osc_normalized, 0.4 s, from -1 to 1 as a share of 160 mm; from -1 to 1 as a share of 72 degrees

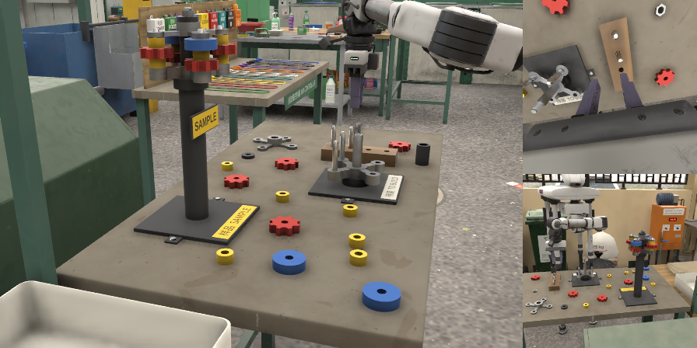R 707 -301 1003, 0 0 -100, -30 -95 0, 34. Base. Camera 903 983 1265, 2 -94 -33, -100 -2 0

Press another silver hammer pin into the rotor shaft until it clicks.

[0.011, -0.120, -0.218, 0.003, 0.002, 0.000, 0.39, 0.000, 0.000, 0.000]
